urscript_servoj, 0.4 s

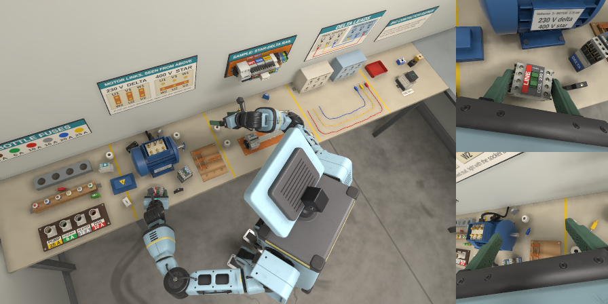R joints 77 39 -39 116 -141 97 69, 576 -233 296, 72 2 -70, -26 -92 -29, 110. L joints 92 42 -94 77 -78 30 -30, 637 184 62, 43 -56 -71, -80 -60 -1, 66. Torso joints 466. Base. Camera 288 452 1560, 12 -40 -91, -82 -56 14
servoj([1.3481, 0.6795, -0.6744, 2.0297, -2.4550, 1.7001, 1.2082]) # right
rq_move(0) # right
servoj([1.6027, 0.7326, -1.6376, 1.3472, -1.3535, 0.5308, -0.5320]) # left
rq_move(103) # left
set_torso([0.466])
set_base([0.000, 0.000, 0.0000])

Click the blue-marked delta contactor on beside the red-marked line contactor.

servoj([1.3455, 0.6537, -0.7021, 2.0341, -2.4857, 1.7111, 1.2272]) # right
servoj([1.6324, 0.7412, -1.6522, 1.3762, -1.3809, 0.5380, -0.4861]) # left
rq_move(133) # left
set_base([0.000, 0.000, 0.0001])
